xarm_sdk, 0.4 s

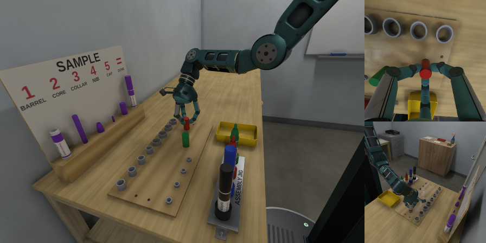R 527 -70 46, 0 0 -100, -39 -92 0, 20, tips 0 -18 152, 17 10 152, -15 9 152. Base. Camera 289 520 406, 35 -79 -50, -93 -36 -6
arm.set_servo_cartesian([526.8, -70.3, 46.2, -179.9, -0.1, -22.7])
arm.set_gripper_position(114)
arm.move_thumb(0.0, -17.7, 151.8)
arm.move_index(16.5, 9.5, 151.8)
arm.move_middle(-15.4, 8.9, 151.9)
base.move(0.0, 0.0, 0.0)

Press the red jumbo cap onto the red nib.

arm.set_servo_cartesian([516.4, -58.8, 86.0, -179.9, -0.1, -22.7])
arm.set_gripper_position(149)
arm.move_thumb(0.0, 13.4, 130.5)
arm.move_index(-21.8, -13.1, 118.6)
arm.move_middle(22.6, -13.1, 118.9)
base.move(0.1, 0.0, 0.0)
